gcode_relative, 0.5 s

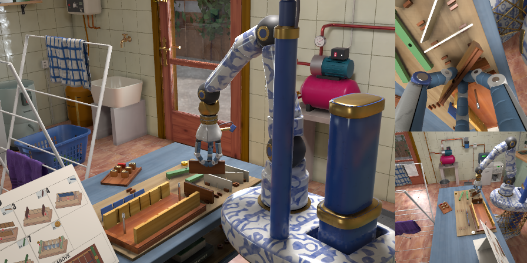R 380 30 133, 2 1 -100, -69 73 -1, 6, tips 0 -15 146, 6 7 143, -6 7 143. Base. Camera -812 1000 785, 75 -58 -33, -62 -78 -2

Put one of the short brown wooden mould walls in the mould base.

G91 G1 X-16.8 Y82.2 Z23.8 A-0.6 B-0.3 C-7.1 S0.0
